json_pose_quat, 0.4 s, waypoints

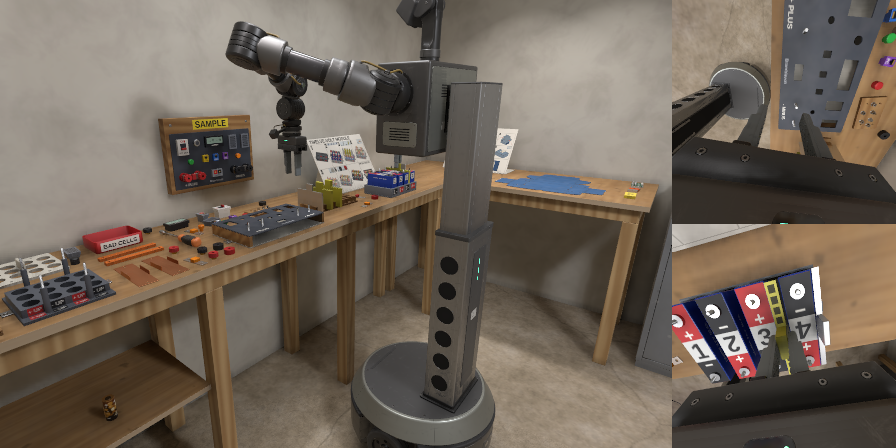R 471 -542 979, 1 0 -100, -1 -100 0, 13. L 401 281 1072, 0 0 -100, 98 -18 0, 46. Base. Camera -596 1266 1321, 60 -74 -30, -77 -63 0
{"right": {"position": [0.471, -0.542, 0.979], "rotation": [0.002, -1.000, 0.006, -0.007], "gripper": 0.013}, "left": {"position": [0.401, 0.281, 1.072], "rotation": [0.001, -0.768, -0.641, 0.001], "gripper": 0.046}, "base": [0.000, 0.000, 0.000]}

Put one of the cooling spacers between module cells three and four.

{"right": {"position": [0.473, -0.541, 0.969], "rotation": [0.002, -1.000, 0.006, -0.002], "gripper": 0.000}}
